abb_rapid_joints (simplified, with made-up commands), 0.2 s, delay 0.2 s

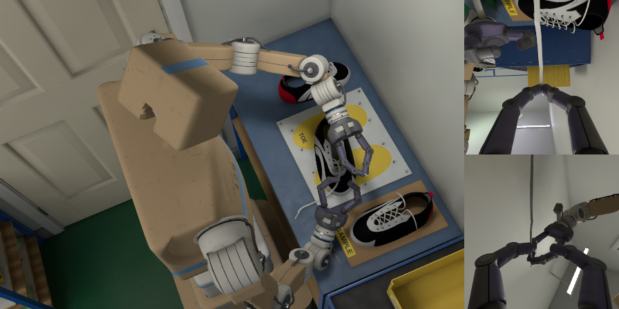R joints 5 10 -44 55 16 67 -42, 390 -82 174, 64 59 48, -77 52 38, 24, tips 0 -20 130, 0 20 131. L joints 49 8 -53 64 -52 12 -62, 427 -101 237, 0 -95 -31, 100 0 0, 0, tips 0 6 146, 0 -4 147. Torso joints 619. Base. Camera 51 -580 1660, 5 43 -90, 92 -37 -12
T_ROB_R: MoveAbsJ [4.6,10.4,-44.1,55.2,15.7,66.6,-41.6], v10, fine, tool0;
T_ROB_R: g_MoveTo 23.8;
T_ROB_R: Set_thumb [0.0,-20.4,130.2];
T_ROB_R: Set_index [0.0,20.0,131.0];
T_ROB_L: MoveAbsJ [49.1,8.4,-52.7,64.4,-52.2,12.5,-61.7], v10, fine, tool0;
T_ROB_L: g_MoveTo 0.0;
T_ROB_L: Set_thumb [0.0,6.3,146.2];
T_ROB_L: Set_index [0.0,-4.2,146.9];
Set_torso [619.0];
Set_base [0.0,0.0,0.0];

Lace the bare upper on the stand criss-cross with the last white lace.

T_ROB_R: MoveAbsJ [6.5,-7.7,-27.0,35.9,18.1,82.1,-43.2], v400, fine, tool0;
T_ROB_R: g_MoveTo 23.3;
T_ROB_R: Set_thumb [0.0,-20.3,129.3];
T_ROB_R: Set_index [0.0,19.6,131.2];
T_ROB_L: Set_thumb [0.0,-20.1,129.8];
T_ROB_L: Set_index [0.0,33.8,118.5];
Set_base [0.0,-0.1,0.0];
